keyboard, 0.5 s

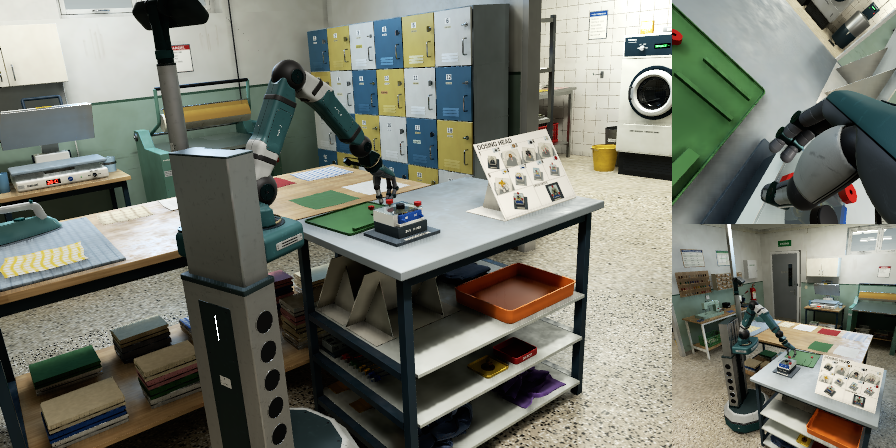R 136 507 1922, 0 100 0, 78 0 63, 30, tips 9 21 125, 24 66 126, 6 65 125. Base. Camera 624, -2 29 96, 100 8 0

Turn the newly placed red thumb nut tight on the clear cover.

> d24 f1 s38 e5 x8 thumb 3 2 1 B 0 0 0.1
